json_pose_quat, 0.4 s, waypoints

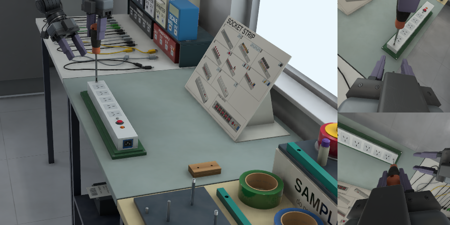R 297 119 226, -7 0 -100, -25 97 1, 32. L 280 214 132, 12 -70 -71, -99 -17 0, 46. Base. Camera -618 -1310 786, 59 67 -44, 77 -64 5
{"right": {"position": [0.297, 0.119, 0.226], "rotation": [0.034, 0.126, -0.991, -0.002], "gripper": 0.032}, "left": {"position": [0.280, 0.214, 0.132], "rotation": [0.246, 0.705, -0.597, 0.293], "gripper": 0.046}, "base": [0.000, 0.000, 0.000]}

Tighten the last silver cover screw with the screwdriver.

{"right": {"position": [0.297, 0.119, 0.222], "rotation": [0.028, -0.344, -0.938, -0.013], "gripper": 0.000}}
